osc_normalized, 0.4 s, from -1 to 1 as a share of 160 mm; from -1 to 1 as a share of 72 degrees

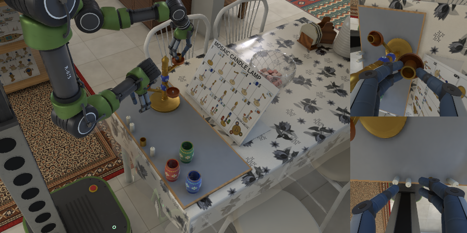R 391 -17 916, 0 0 -100, 14 -99 0, 37, tips 0 -27 145, 12 27 146, -12 26 147. L 663 99 1001, -18 -1 -98, 98 7 -18, 22, tips 0 22 145, 12 -19 146, -12 -17 146. Base. Camera -51 -923 1892, 40 57 -72, 84 -54 3

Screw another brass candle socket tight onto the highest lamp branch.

[0.000, 0.000, 0.000, 0.000, 0.000, 0.000, 0.42, 0.000, 0.000, 0.000, 0.000, 0.000, 0.000, 0.000, 0.000, 0.000, -0.010, 0.011, 0.009, 0.002, 0.000, 0.644, 0.46, 0.000, 0.036, 0.003, 0.000, -0.022, 0.001, 0.000, -0.037, 0.000, 0.000, 0.000, 0.000]
